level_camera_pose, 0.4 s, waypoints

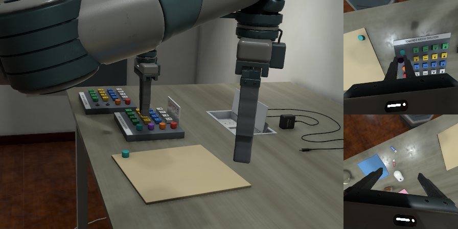R 133 251 671, 0 100 0, 21 0 98, 128. L -67 439 1380, 1 100 0, -30 0 95, 21. Base. Camera 534, 2 31 95, 100 -5 0
R533563418500600500521500598128 L483610595501600500470500595021 B500500500

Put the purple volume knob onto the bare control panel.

L463608630500600500470500595000
